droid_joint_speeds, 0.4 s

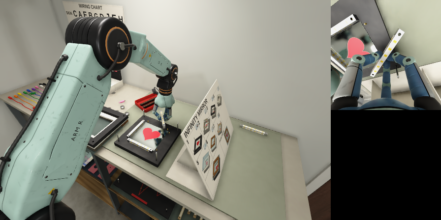R joints 31 34 84 7 56 52, 467 -283 927, -2 3 -100, 6 -100 -3, 6, tips 0 -17 147, 6 6 145, -6 6 144. Torso joints 255. Base. Camera -139 -235 1445, 79 -7 -61, -7 -100 3

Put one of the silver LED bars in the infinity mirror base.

[-0.06, -0.01, 0.04, 0.08, 0.03, -1.77, 1.00, 0.000, 0.000, 0.000, 0.000, 0.000, 0.000, 0.000, 0.000, 0.000, 0.000, 0.000, 0.000, 0.000]
